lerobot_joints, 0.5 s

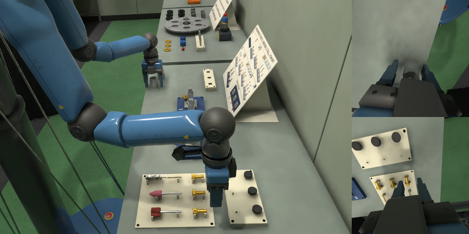R joints 30 10 93 0 -104 -15, 443 -426 118, 0 0 -100, -26 -97 0, 36. L joints 27 7 80 0 -87 -134, 431 397 16, 0 0 -100, -96 29 0, 64. Torso joints 837. Base. Camera 257 -886 707, 17 80 -57, 97 -24 -5
{"right_j1.pos": 30.2, "right_j2.pos": 10.5, "right_j3.pos": 93.4, "right_j4.pos": 0.3, "right_j5.pos": -103.8, "right_j6.pos": -15.3, "right_grip.pos": 38, "left_j1.pos": 27.4, "left_j2.pos": 6.9, "left_j3.pos": 79.7, "left_j4.pos": 0.1, "left_j5.pos": -86.8, "left_j6.pos": -134.2, "left_grip.pos": 69, "t1.pos": 836.8, "forward.pos": 0.0, "left.pos": 0.0, "turn_left.pos": 0.0}

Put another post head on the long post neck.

{"right_j1.pos": 30.2, "right_j2.pos": 10.5, "right_j3.pos": 93.4, "right_j4.pos": 0.3, "right_j5.pos": -103.8, "right_j6.pos": -15.3, "right_grip.pos": 38, "left_j1.pos": 27.4, "left_j2.pos": 7.0, "left_j3.pos": 79.6, "left_j4.pos": 0.1, "left_j5.pos": -86.8, "left_j6.pos": -134.1, "left_grip.pos": 24, "t1.pos": 836.8, "forward.pos": 0.0, "left.pos": 0.0, "turn_left.pos": 0.0}
